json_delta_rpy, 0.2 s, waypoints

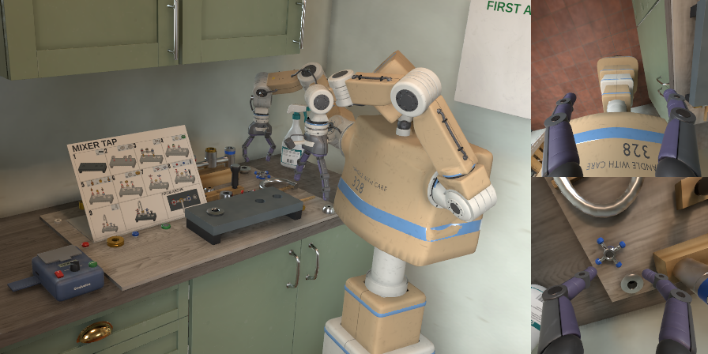R 79 -738 93, 3 1 -100, 99 -15 3, 67, tips 0 -42 146, 0 42 146. L 283 -31 273, 0 0 -100, 0 -100 0, 126, tips 0 75 146, 0 -74 147. Base. Camera 1112 1242 864, -45 -82 -35, -89 46 6

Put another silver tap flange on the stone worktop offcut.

{"right": {"position": {"x": 11.1, "y": -38.7, "z": -5.9}, "rotation": {"roll": -0.4, "pitch": 1.4, "yaw": -4.5}, "thumb": {"thumb_x": 0.0, "thumb_y": -0.2, "thumb_z": 0.0}, "index": {"index_x": 0.0, "index_y": 0.3, "index_z": 0.0}}, "left": {"position": {"x": 0.4, "y": -0.2, "z": -0.1}, "rotation": {"roll": 0.0, "pitch": 0.2, "yaw": 0.0}}}
